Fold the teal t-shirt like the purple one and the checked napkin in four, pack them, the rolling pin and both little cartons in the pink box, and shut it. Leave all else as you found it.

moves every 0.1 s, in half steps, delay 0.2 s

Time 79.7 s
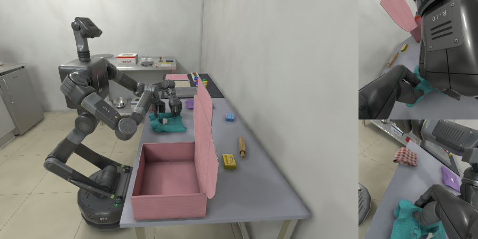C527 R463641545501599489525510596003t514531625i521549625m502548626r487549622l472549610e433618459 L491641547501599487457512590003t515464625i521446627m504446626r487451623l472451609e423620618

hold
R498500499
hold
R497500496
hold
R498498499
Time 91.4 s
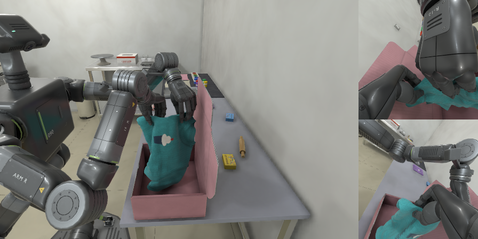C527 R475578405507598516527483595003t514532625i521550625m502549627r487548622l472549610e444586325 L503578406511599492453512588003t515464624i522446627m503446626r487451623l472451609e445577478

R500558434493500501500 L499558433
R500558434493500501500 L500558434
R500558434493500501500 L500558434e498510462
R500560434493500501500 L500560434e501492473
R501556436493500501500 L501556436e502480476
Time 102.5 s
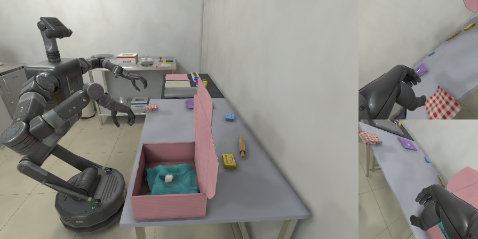C527 R432609459501600501584499554039t515520624i521573625m504574625r488574621l473576609e357591398 L429612605542591496410542508038t515480624i521427625m504427625r488426621l472424609e331572666

L484552500500494479500t500510500i500490500m500490500r500491500l500490500
L479566497500494475500
L477570496498494474500
L479572497499492472500
L478580499500492468500
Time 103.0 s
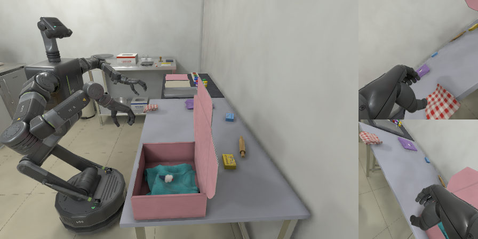C527 R432609459501600501584499554039t515520624i521573625m504574625r488574621l473576609e357591398 L427621606553585498416553505055t515488624i521418625m504418625r488418621l472415609e330573666

L474586497500492463500
L481586496500492468500
L497582498499494477500
L514568499501498487500
L530552500e518544480
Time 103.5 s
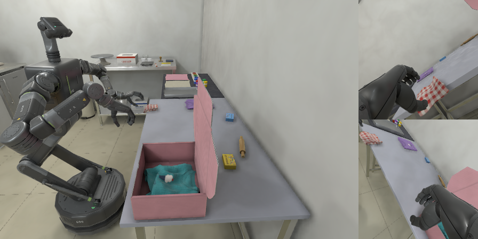C527 R432609459501600501584499554039t515520624i521573625m504574625r488574621l473576609e357591398 L421643605575566502434575498058t515490624i521417625m504417625r488417621l472414609e330593662

L538530501
L540510502
L536498502
L527496501
L515496502
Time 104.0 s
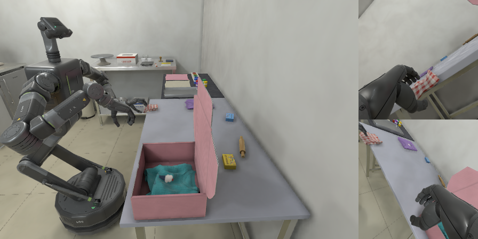C527 R432609459501600501584499554039t515520624i521573625m504574625r488574621l473576609e357592398 L429655605579561503439579498058t515490624i521417625m504417625r488417621l472414609e334605657

hold
hold
hold
Lt500495500i500505500m500504500r500504500l500503500
Lt500494500i500506500m500505500r500505500l500504500
Lt500494500r500505500l500504500
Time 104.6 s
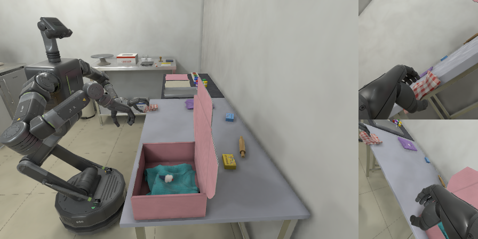C527 R432609459501600501584499554039t515520624i521573625m504574625r488574621l473576609e357592398 L432654605579561503439579498058t515489624i521417625m504417625r488417621l472414609e335605656

Lt500496500i500504500m500505500r500505500l500504500
Lt500496500i500504500m500504500r500505500l500504500
Lt500496500i500504500m500504500r500504500l500504500
Lt500496500i500504500m500504500r500504500l500504500
Lt500496500i500504500m500504500r500504500l500504500
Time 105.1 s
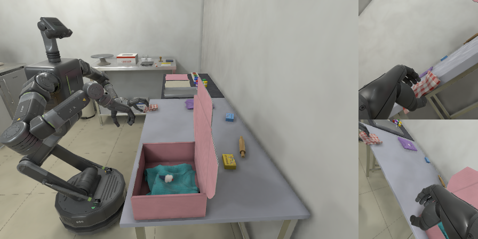C527 R432609459501600501584499554039t515520624i521573625m504574625r488574621l473576609e357592398 L432654605579561503439579498042t515482624i521425625m504424625r488425621l472421609e335605656

Lt500496500i500504500m500504500r500504500l500504500
Lt500496500i500503500m500504500r500504500l500504500
Lt500496500i500503500m500504500r500504500l500505500
Lt500496500i500503500m500504500r500504500l500505500
Lt500496500i500503500m500504500r500504500l500505500
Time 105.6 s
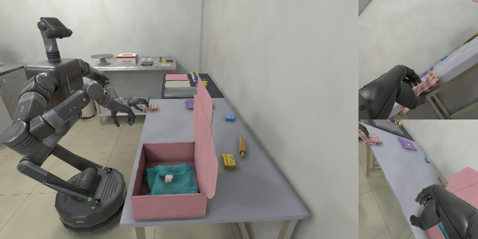C527 R432609459501600501584499554039t515520624i521573625m504574625r488574621l473576609e357592398 L432654605579561503439579498030t515476624i521431625m504431625r488431621l472428609e335605656

Lt500496500i500503500m500504500r500504500l500505500
Lt500496500i500503500m500504500r500504500l500506500
Lt500496500i500503500m500504500r500504500l500506500
Lt500496500i500503500m500504500r500504500l501506500
Lt499496500i500503500m500504500r500504500l501506500
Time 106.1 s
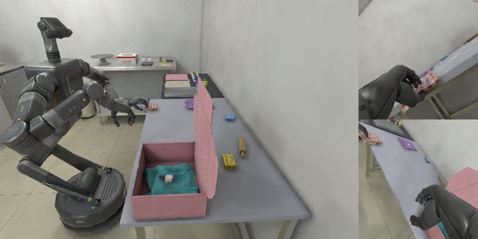C527 R432609459501600501584499554039t515520624i521573625m504574625r488574621l473576609e357592398 L432654605579561503439579498019t516470624i521436625m504437625r488438621l472436610e335605656

Lt499496500i500503500m500504500r500504500l500506500
Lt500495500i500503500m500504500r500504500l500506500
Lt500495500i500504500m500504500r500504500l500506500
Lt500495500m500504500r500504500l500506500
Lt500495500i500504500m500505500r500504500
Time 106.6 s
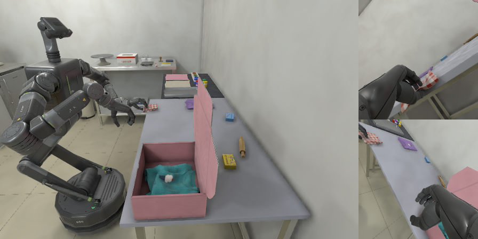C527 R432609459501600501584499554039t515520624i521573625m504574625r488574621l473576609e357592398 L432654605579561503439579498007t515463625i521440625m504443625r488444621l472446610e335605656

Lt500495500i500504500m500505500r500504500
Lt500494500m500506500r500504500
Lt500493499i500505500m500507499r500505500
Lt500497499i500506500m500503499
Li500507499
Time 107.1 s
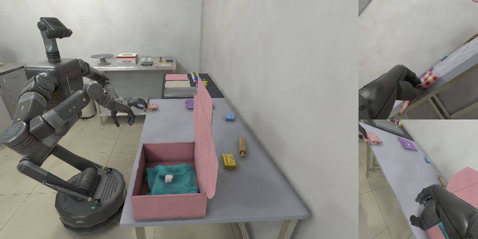C527 R431609459501600501584499554039t515520624i521573625m504574625r488574621l473576609e357592398 L432654605579561503439579498000t515461626i521444626m504447627r488450621l472451610e335605656

Li500508498
Lt501482494i499508497m501507497
Lt503466486i498515493m501511495
Lt506454474i498522488m501515492
Lt506454474i499524488
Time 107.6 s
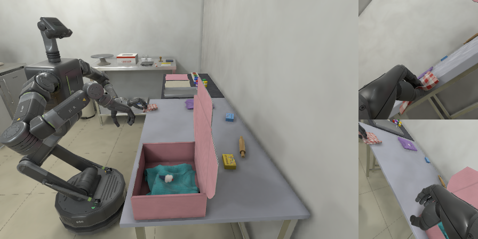C527 R432609459501600501584499554039t515520624i521573625m504574625r488574621l473576609e357592398 L432654605579561503439579498000t515462626i521448626m504448627r488453621l472451610e335605656

hold
Lt506456474
hold
L503494499
L506472501
L509458500
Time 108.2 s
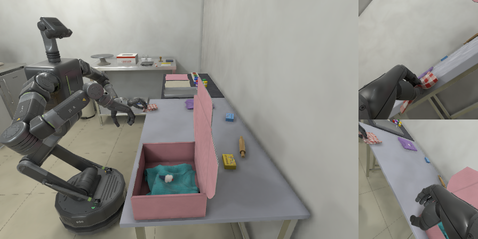C527 R431609459501600501584499554039t515520624i521573625m504574625r488574621l473576609e357592398 L432654605579561503439579498000t516459625i521446626m505448627r488453621l472451610e335605656

L505470498
hold
hold
hold
L510474503501504514500
L520450505501510531500
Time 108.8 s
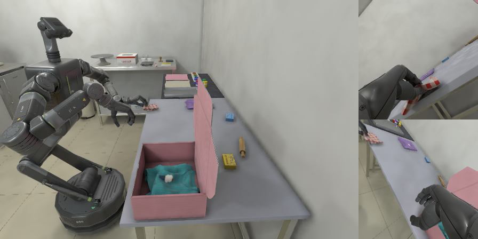C527 R432609459501600501584499554039t515520624i521573625m504574625r488574621l473576609e357592398 L433648605579561503439579498000t515459625i521446626m505448627r488453621l472451610e335602658

L523438504501512535500
L521440500501512535500
L522440501501514535500e517434514
L520444497501516535500
L519444495502516533500
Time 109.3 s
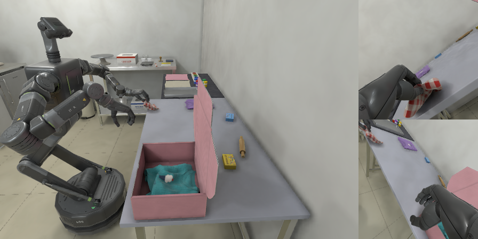C527 R432609459501600501584499554039t515520624i521573625m504574625r488574621l473576609e357592398 L437637606562578498422562504000t515459625i521446626m505448627r488453621l472451610e337589662

L516446488503518531500
L515444481505526528500
L512446470505540519500
L509444464506550510500
L506442456507556508500
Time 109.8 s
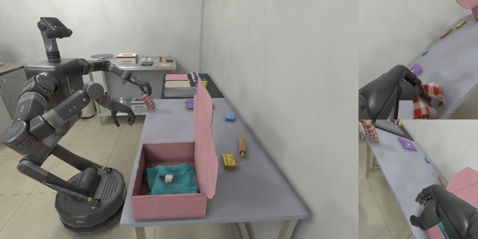C527 R432609459501600501584499554039t515520624i521573625m504574625r488574621l473576609e357591398 L441623603536593493410537521000t515459625i521446627m505448627r488453621l472451610e342578664

L505440450509560509500
L505440446508562511500
L506438444506562510500
L507438442507564508500
L505440446507562508500
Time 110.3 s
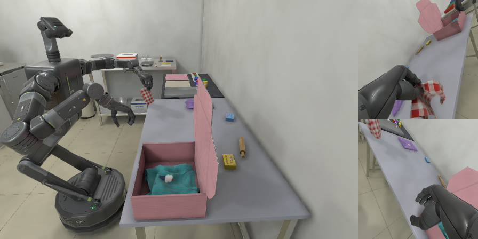C527 R432609459501600501584499554039t515520624i521573625m504574625r488574621l473576609e357591398 L443608591521596485429526565000t515459625i521446627m505448627r488453621l472451610e354575661

L505450455507550508500
L502462467504536505500
L498480483501520503500
hold
hold
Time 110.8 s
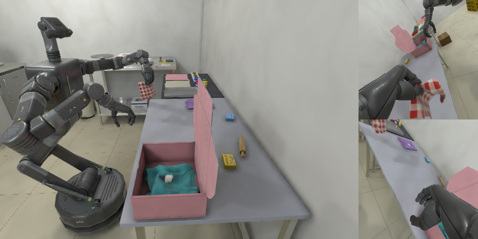C527 R432609459500600501584499554039t515520624i521573625m504574625r488574621l473576609e357591398 L444594578506598483467518593000t515459625i521446627m505448627r488453621l472451610e375574650

L498498503
L499498502
hold
hold
hold
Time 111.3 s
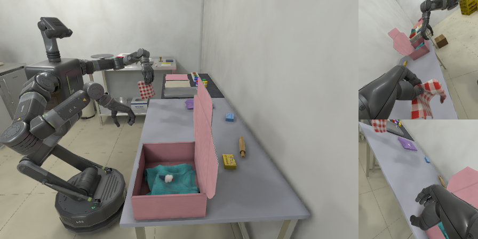C527 R432609459501600501584499554039t515520624i521573625m504574625r488574621l473576609e357591398 L444593578505598483470518594000t515459625i521446627m505448627r488453621l472451610e376573650

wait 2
B501498500
B503492500
B505484500
B508475500
B510468499
B513460499
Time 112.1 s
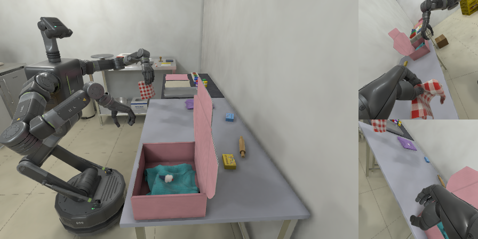C527 R433609457501600500584499554039t515520624i521573625m504574625r488574621l473576609e359591395 L445593576505598482469518593000t515459625i521446627m505448627r488453621l472451610e377573647

B515453499
L501498498502500501500 B517448499
B519443499
L499498497 B520440499
B521437499
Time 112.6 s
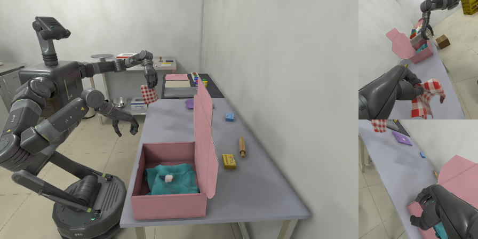C527 R441609434501600501585499553039t515520624i521573625m504574625r488574621l473576609e366591373 L453593552505598483470518594000t515459625i521446627m505448627r488453621l472451610e386573624

B521435499
B521434499
B521435499
B520438499
B519440499
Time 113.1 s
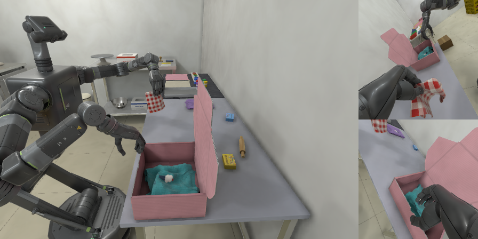C527 R454609400501600501585499553039t515520624i521573625m504574625r488574621l473576609e379591339 L467593518505598483470517594000t515459625i521446627m505448627r488453621l472451610e399573590

B518444499
B517448500
B515455500
B513462499
B510469499
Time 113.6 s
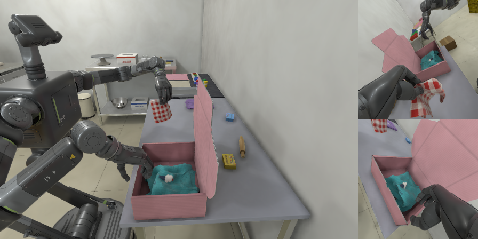C527 R465609368500600501585499553039t515520624i521573625m504574625r488574621l473576609e390591308 L478593486505599484470517594000t515458625i521446627m505448627r488453621l472451610e411573559

B507476500
B505485500
B503493500
hold
hold
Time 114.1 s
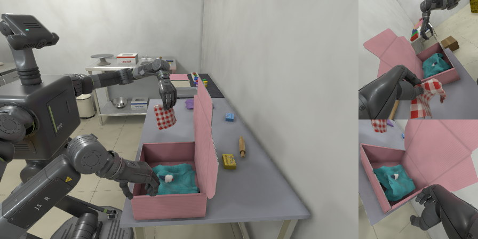C527 R471609352500600501585499553039t515520624i521573625m504574625r488574621l473576609e396591293 L484593470505599484470517594000t515458625i521446627m505448627r488453621l472451610e417573544

hold
hold
hold
hold
hold
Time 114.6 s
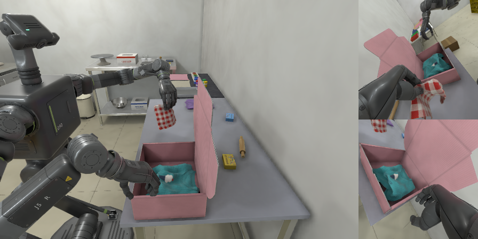C527 R471609352501600501585499553039t515520624i521573625m504574625r488574621l473576609e396591292 L484593471505598483470517594000t515459625i521446627m505448627r488453621l472451610e417573543

hold
hold
hold
hold
hold
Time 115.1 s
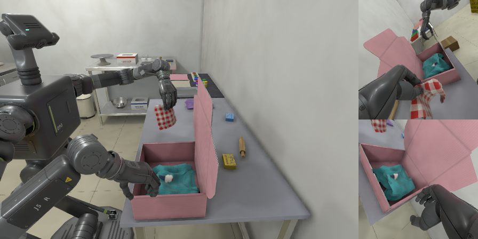C527 R471609352500600501585499553039t515520624i521573625m504574625r488574621l473576609e396591292 L484593470505599483470517594000t515459625i521446627m505448627r488453621l472451610e417573543

hold
hold
hold
L503498474500504500500
L506498444500508500500
L510496416500512500500
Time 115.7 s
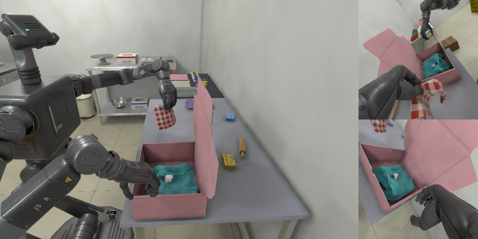C527 R471609352501600501585499553039t515520624i521573625m504574625r488574621l473576609e396591292 L484593470505599483471517594000t515459625i521446627m505448627r488453621l472451610e417573543

L513496402500514500500
L515496396501514498500e557494438
L513496395499514497500e556490433
L512496397498514499500
L512498397500516500500
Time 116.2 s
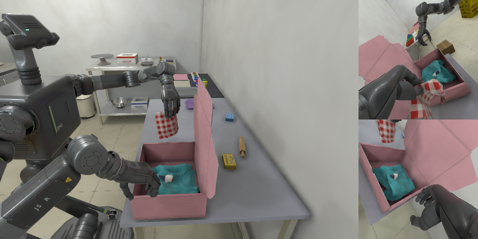C527 R471609352500600501585499553039t515520624i521573625m504574625r488574621l473576609e396591292 L488593446503599483482517597000t515458625i521446627m505448627r488453621l472451610e431573530

L514498398501516498500
L513500399498514499500
L511510406497508498500e531496424
L511520415
L512528422498502499500
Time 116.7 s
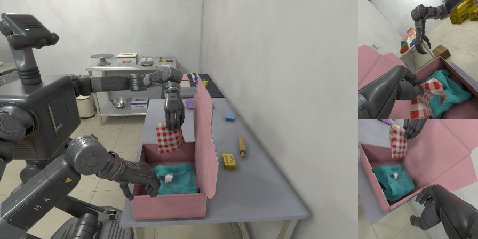C527 R471609352500600501585499553039t515520624i521573625m504574625r488574621l473576609e396591292 L492593417500598483495517598000t515458625i521446627m505448627r488453621l472451610e444572507

L512532424
L512534424497500498500
L512532422
L512534424497498498500
L511534426496500500500e500506427
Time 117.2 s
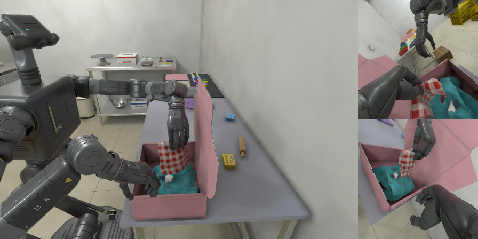C527 R471609352500600501585499553039t515520624i521573625m504574625r488574621l473576609e396592292 L496602395500598481496519598000t515458625i521446627m505448627r488453621l472451610e449574488

L511538440491500500500e497506443
L508542457488500498500e496510466
L506548473483498497500e496524486
L504548484480498498500e493536496
L502546497479500497500e493542508
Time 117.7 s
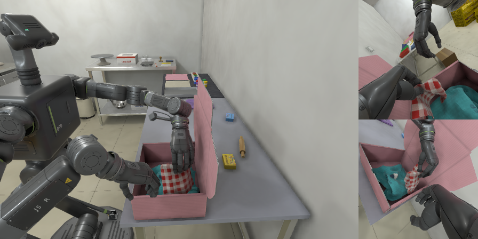C527 R471609352501600501585499553039t515520624i521573625m504574625r488574621l473576609e396592292 L499613378501597474496526597000t515459625i521446627m505448627r488453621l472451610e449577472

L500544512480500498500e491546520
L498538533482500499500e490550538
L497528551482500499500e488546550
L494524561487500499500
L494522563489500499500
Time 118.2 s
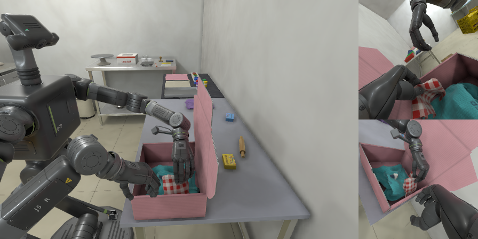C527 R471609352500600501585499553039t515520624i521573625m504574625r488574621l473576609e396592292 L500625380502591458496543590000t515459625i521446627m505448627r488453621l472451610e447588476

L494526561493500501500
L496528560
L496532557502502501500
L495534554507502499500
L496532548512500500500
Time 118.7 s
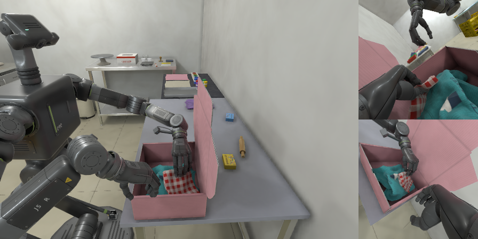C527 R471609352500600501585499553039t515520624i521573625m504574625r488574621l473576609e396591292 L499632396502587451496549587000t515459625i521446627m505448627r488453621l472451610e442598491

L497526542513500501500
L497520530511500501500
L497514521506500501500
L498506512504500500500
hold
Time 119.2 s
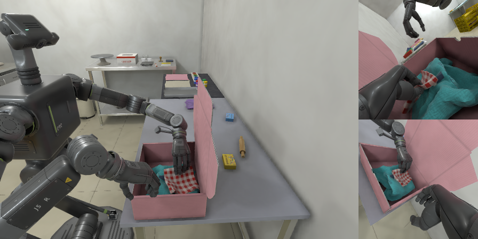C527 R471609352500600501585499553039t515520624i521573625m504574625r488574621l473576609e396591292 L498640407502592460496540591000t515459625i521446627m505448627r488453621l472451610e440599497

hold
L497498501
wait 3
L495496502
hold
hold
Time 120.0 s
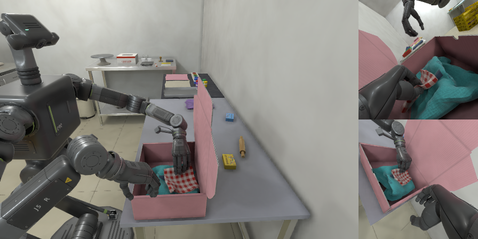C527 R471609352500600501585499553039t515520624i521573625m504574625r488574621l473576609e396591292 L498641408502592461496539592000t515459625i521446627m505448627r488453621l472451610e440599498

L499498502
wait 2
Lt505462479i498522490m500512493r500497501l500498500
Lt502484492i499504497m499498497r500492501l498490501
Lt500512499i500487500m498484500r499477501l499479501
Lt500523500i500483500m498482499r500476500l500479500
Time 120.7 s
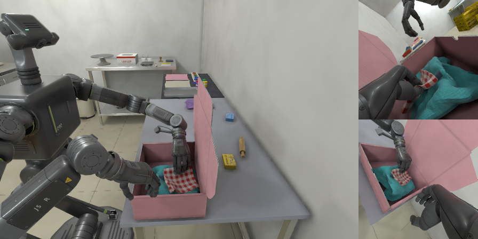C527 R471609352500600501585499553039t515520624i521573625m504574625r488574621l473576609e396591292 L498641408502592461496539592000t515458625i521445627m506447627r488452622l472450610e440599498

Lt500527501i500481499m499482499l502484499
Lt500515500i500490499m500491499r501492499l501491499
Lt500504500i500497499m500497500
Ll500498499
L498490503
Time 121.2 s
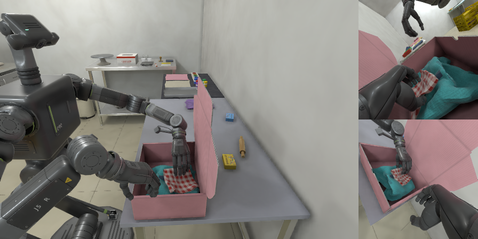C527 R471609352500600501585499553039t515520624i521573625m504574625r488574621l473576609e396591292 L498641408502592461496539592041t515481624i521425625m504425625r488426622l472424610e440599498

L497474505504500500500
L497456510509500500500
L493444512511500501500
L488438514512492502500
L479438518514478503500e504436546
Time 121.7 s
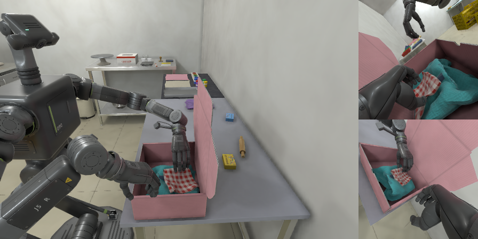C527 R471609352500600501585499553039t515520624i521573625m504574625r488574621l473576609e396591292 L498635409501594465496535594040t515481625i521426625m504426626r488425622l472423609e441595500

L470440520516468504500
L466440524518462505500
L460440526518460505500
L460438526517458507500
L464446523515462506500
